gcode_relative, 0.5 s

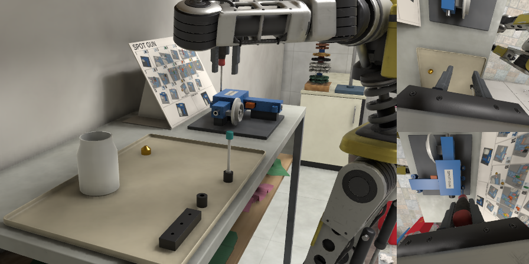R 552 -28 231, -1 2 -100, 85 53 0, 29. L 329 231 223, 0 0 -100, -97 -26 0, 46. Base. Camera -328 1050 391, 64 -70 -31, -74 -68 1

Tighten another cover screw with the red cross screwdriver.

T1 G91 G1 X-0.7 Y0.2 Z-7.9 A0.1 B-0.1 C34.8 S18.8
